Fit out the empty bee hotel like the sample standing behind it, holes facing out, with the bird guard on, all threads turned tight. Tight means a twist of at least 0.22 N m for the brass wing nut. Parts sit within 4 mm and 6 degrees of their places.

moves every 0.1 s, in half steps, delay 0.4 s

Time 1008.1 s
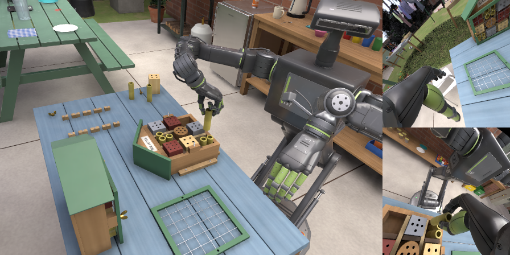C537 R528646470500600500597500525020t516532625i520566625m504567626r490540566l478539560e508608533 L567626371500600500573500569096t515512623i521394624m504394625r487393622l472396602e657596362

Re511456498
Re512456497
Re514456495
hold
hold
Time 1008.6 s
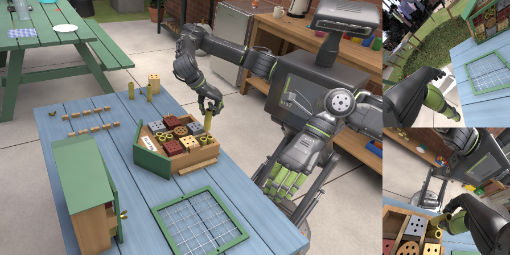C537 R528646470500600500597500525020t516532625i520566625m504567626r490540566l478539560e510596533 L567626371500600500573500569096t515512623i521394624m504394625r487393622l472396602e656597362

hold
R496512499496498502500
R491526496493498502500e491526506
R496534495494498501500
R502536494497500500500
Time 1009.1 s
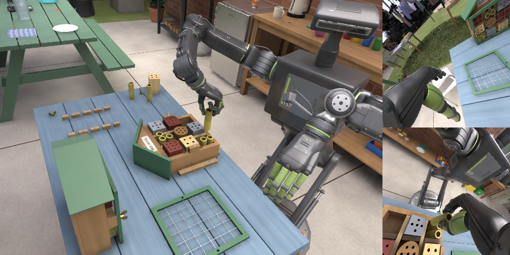C537 R528646470500600500597500525020t516532625i520566625m504567626r490540566l478539560e512588533 L567626371500600500573500569096t515512623i521394624m504394625r487393622l472396602e656597362

R505532494
R504526498
hold
R503502502
hold
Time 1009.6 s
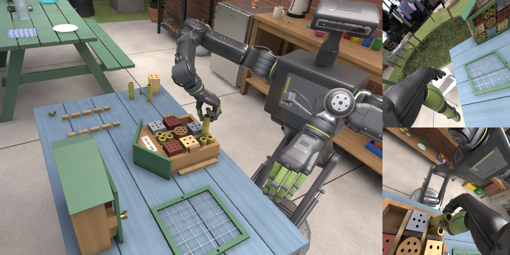C537 R527653469499600496597501526020t516532625i520566625m504567626r490540566l478539560e510593533 L567626371500600500573500569096t515512623i521394624m504394625r487393622l472396602e656597362

R502498501
R502502501
R503518502
R504538505
R504550505e495518496
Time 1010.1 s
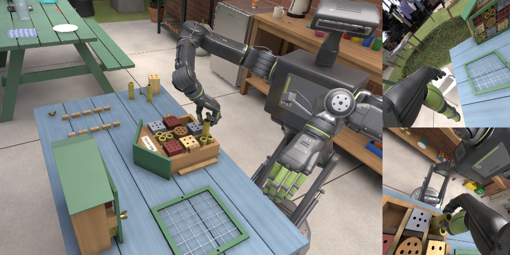C537 R527656469499600496597502526020t516532625i520566625m504567626r490540566l478539560e510594532 L567626371500600500573500569096t515512623i521394624m504394625r487393622l472396602e657597362

R504556505e495518494
R503550502e495518494
R503540500e496514492
R503522500e498506493
Rt498502499i501501501m500499500
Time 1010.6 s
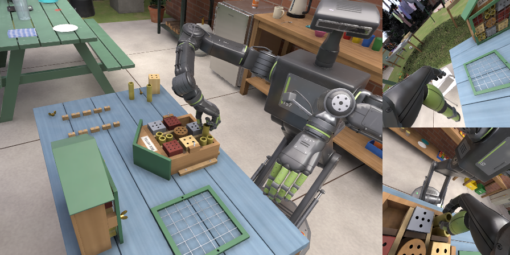C537 R528664469499600496597501526020t516532625i520566625m504567626r490540566l478539560e509597532 L567626371500600500573500569096t515512623i521394624m504394625r487393622l472396602e657597362

Ri501500502
Rt498505498i501499502
Ri500499501
Rt501502500i500500499
Rt502499500i499502499m500500499
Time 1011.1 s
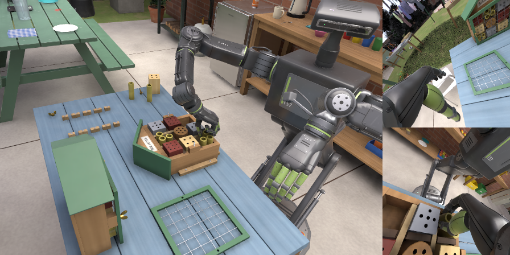C537 R528671469500600496597501526019t516531625i521565624m504566625r490540566l478539560e508600530 L567626371500600500573500569096t515512623i521394624m504394625r487393622l472396602e656596362

Rt502496500i499504499m500503499
Rt501495500i499506500m500505500
Rt500487499i501515501m501512500
Rt499490500i502518502m501513501
Ri503520502m502513501
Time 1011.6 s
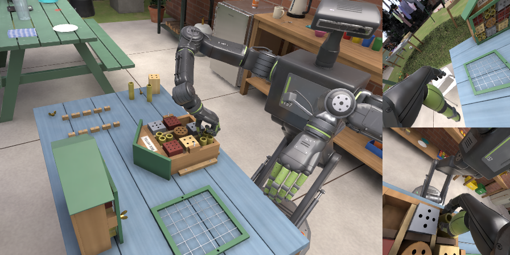C537 R529671469500600497597501526021t514529625i522564625m504567626r490540566l478539560e508600530 L567626371500600500573500569096t515512623i521394624m504394625r487393622l472396602e656597362

Rt500497500i503520502m503510501
Rt501500500i503520502
Ri503519501m502504501
Rt500501500i503518501m501501501
R504506505m499496501
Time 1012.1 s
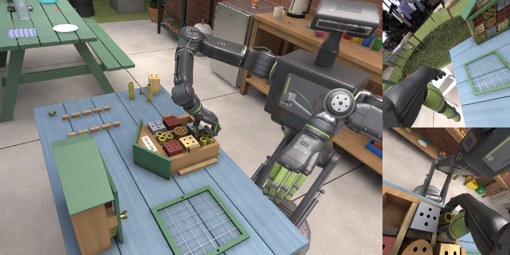C537 R528671469500600496597501526042t515518625i522571623m505578624r490540566l478539560e508600530 L567627371500600500573500569096t515512623i521394624m504394625r487393622l472396602e656597362

R501482506t500502500i499494501m499495501
R494458511500506500500i498484500m499495501
R474454538500528500500i498484500m499495500
R452470569500552500500
R442488586500564500500
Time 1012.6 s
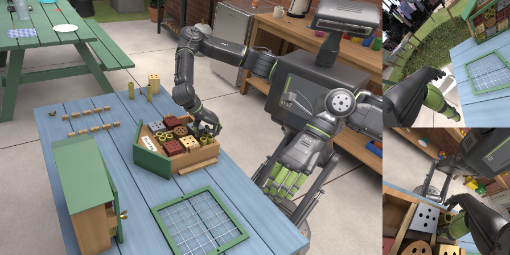C537 R528671469500600496597501526056t515516625i526591625m508583625r490540566l478539560e508600530 L567626371500600500573500569096t515512623i521394624m504394625r487393622l472396602e657597362

R438496591500566500500
R437498590501566498500
R436498587501566498500
R438496586503566500500
R438496588503568500500
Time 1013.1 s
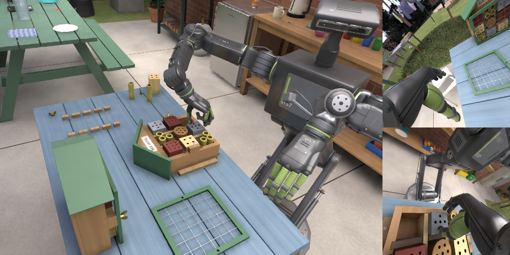C537 R519664482499600496600501493042t515519625i524576626m506576626r490540566l478539560e514603551 L567626371500600500573500569096t515512623i521394624m504394625r487393622l472396602e657597362

R439498587500566500500
R438498588500566500500
R439498587501566498500e543536533
R439498587501566498500e542538527
R438496586500566500500
